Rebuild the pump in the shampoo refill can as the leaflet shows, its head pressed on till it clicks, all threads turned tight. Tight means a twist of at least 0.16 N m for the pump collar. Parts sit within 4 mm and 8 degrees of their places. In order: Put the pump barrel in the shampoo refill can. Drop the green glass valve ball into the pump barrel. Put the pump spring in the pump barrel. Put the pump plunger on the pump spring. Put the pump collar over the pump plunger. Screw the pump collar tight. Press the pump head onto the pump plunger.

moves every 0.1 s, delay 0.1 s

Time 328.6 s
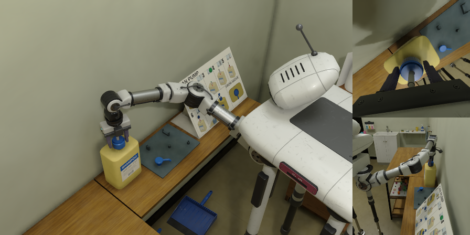C543 R437790518500600501584500554062e516756555

R500500500500450499500
R500500500500449499500
R500500500499449499500
R500500500500453499500
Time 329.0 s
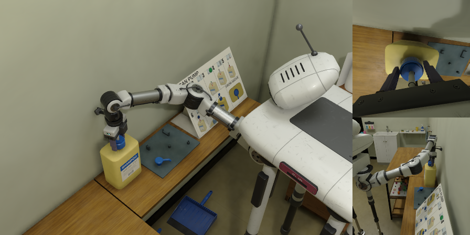C543 R437790518499600502525499597062e515758555

R500500500500471499500
hold
R500500500500499500500
R500500500500500500485
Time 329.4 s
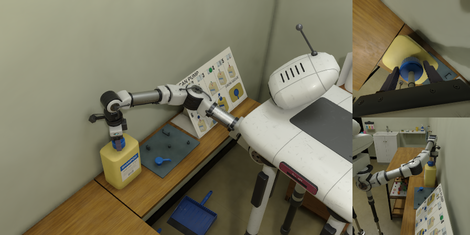C543 R437790518500600501481499598062e514759555

hold
hold
hold
hold
hold
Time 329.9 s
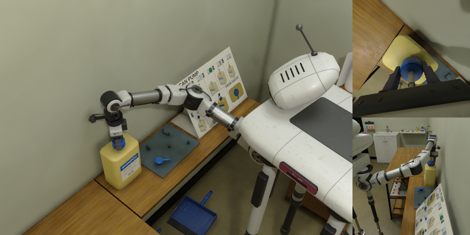C543 R437790518500600501481499598054e514759555

R500500500500503500500
R500500500500520501500
R500500500500540501500
R500500500500549501500
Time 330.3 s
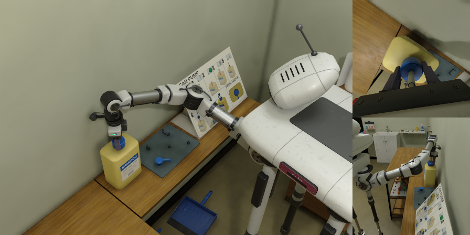C543 R437790518500600501501499600053e515759555

R500500500501550501500
R500500500501550501500
R500500500501550502500
R500500500501550502500
